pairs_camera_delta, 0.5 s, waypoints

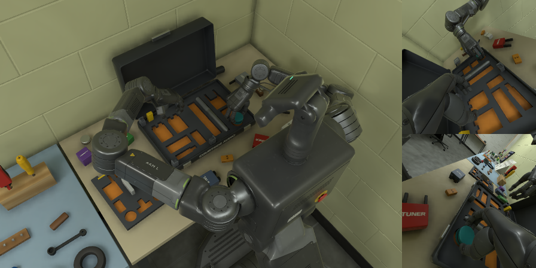R 150 -72 1521, 0 57 82, -81 49 -33, 39, tips 15 18 124, 24 72 125, 6 72 125, -10 43 56, -22 42 51. L -112 -77 1415, 0 57 82, -81 47 -33, 44, tips 15 -17 125, 24 -76 125, 6 -76 125, -10 -40 66, -22 -40 59. Base. Camera 1268, 0 -57 -82

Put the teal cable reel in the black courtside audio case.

R: position x=-1 y=+2 z=+4 grip=-15 thumb thumb_x=+1 thumb_y=+20 thumb_z=-4 index index_x=-1 index_y=-9 index_z=-2 middle middle_x=+0 middle_y=-10 middle_z=-3 ring ring_x=+0 ring_y=+0 ring_z=+0 little little_x=+0 little_y=+0 little_z=+0 | L: position x=+0 y=+0 z=+0 grip=-1 thumb thumb_x=+0 thumb_y=+0 thumb_z=+0 index index_x=+0 index_y=+0 index_z=+0 ring ring_x=+0 ring_y=+0 ring_z=+0 little little_x=+0 little_y=+0 little_z=-1 | base forward=+0 left=+0 turn_left=+0.0
